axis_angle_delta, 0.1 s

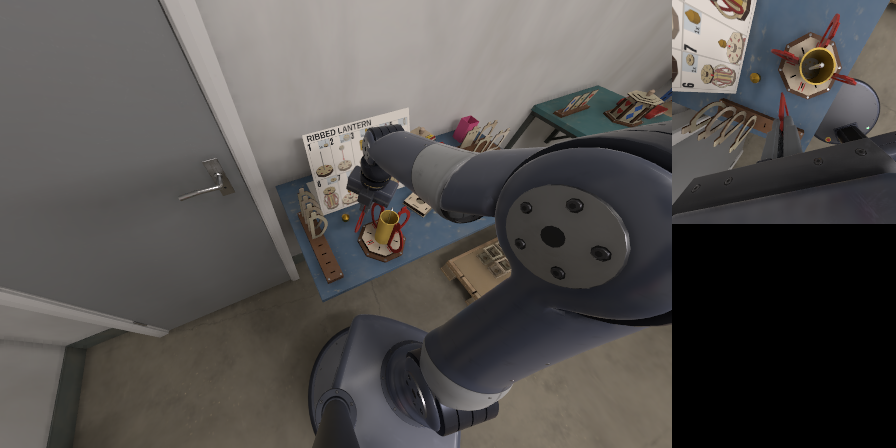R 396 236 226, 10 8 -99, -13 -99 -10, 4. Base. Camera 7 179 716, 52 19 -83, 35 -94 0

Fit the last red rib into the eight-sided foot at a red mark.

position: 0.7 -2.1 -0.3; rotation: -0.05 0.20 -0.98 24.0; gripper: 0.0
base: 0.0 0.0 0.0
